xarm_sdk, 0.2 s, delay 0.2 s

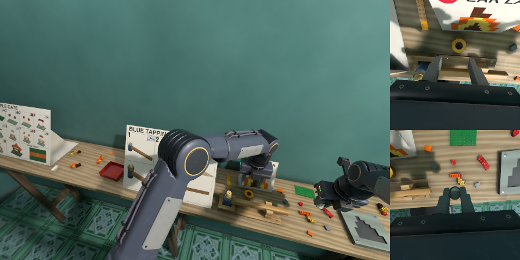R 455 -331 141, 26 0 -97, 0 -100 0, 19. L 506 -102 102, 0 -1 -100, 0 -100 1, 51. Base. Camera 57 19 680, 77 20 -60, 25 -97 0
right.set_servo_cartesian([455.2, -331.4, 140.9, -179.9, -15.1, -0.1])
right.set_gripper_position(144)
left.set_servo_cartesian([505.8, -101.7, 102.3, 179.6, 0.0, 0.1])
left.set_gripper_position(395)
base.move(0.0, 0.0, 0.0)

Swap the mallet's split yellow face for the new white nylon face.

right.set_servo_cartesian([455.0, -330.7, 141.5, -179.9, -15.2, -0.1])
right.set_gripper_position(0)
left.set_servo_cartesian([459.7, -38.1, 132.3, 179.7, 0.0, 0.2])
left.set_gripper_position(312)
base.move(0.1, 0.1, 0.0)
